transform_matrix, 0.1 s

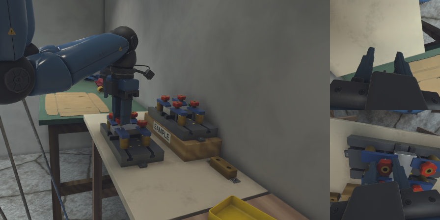R 343 -49 822, 0 0 -100, -32 95 0, 30. L 398 266 820, 0 0 -100, -86 52 0, 40. Base. Camera 141 -702 1046, 45 85 -27, 89 -45 8
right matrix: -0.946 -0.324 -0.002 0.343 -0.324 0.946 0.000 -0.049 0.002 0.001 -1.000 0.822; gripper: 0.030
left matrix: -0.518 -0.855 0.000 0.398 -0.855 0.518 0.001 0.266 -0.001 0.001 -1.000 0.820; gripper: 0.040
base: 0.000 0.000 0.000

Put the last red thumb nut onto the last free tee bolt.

right matrix: -0.943 -0.332 -0.002 0.343 -0.332 0.943 -0.001 -0.049 0.002 -0.001 -1.000 0.822; gripper: 0.000
left matrix: -0.518 -0.855 0.000 0.398 -0.855 0.518 0.002 0.266 -0.002 0.000 -1.000 0.820
